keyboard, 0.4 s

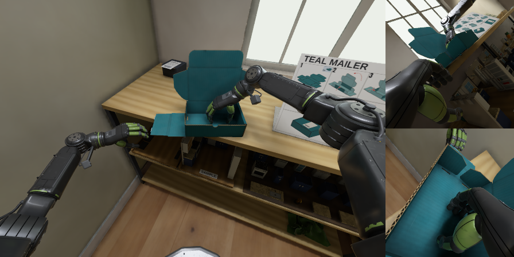R 118 434 499, 0 100 1, -100 0 6, 53, tips 15 13 124, 21 82 125, 4 81 125, -13 83 121, -28 85 109. L -222 494 434, 66 68 31, -67 72 -17, 56, tips 15 -11 124, 21 -82 125, 4 -82 125, -13 -83 122, -28 -85 109. Base. Camera 1312, 0 69 72, 100 0 0

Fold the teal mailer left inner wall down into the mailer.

L> d34 r36 w7 e2 j1
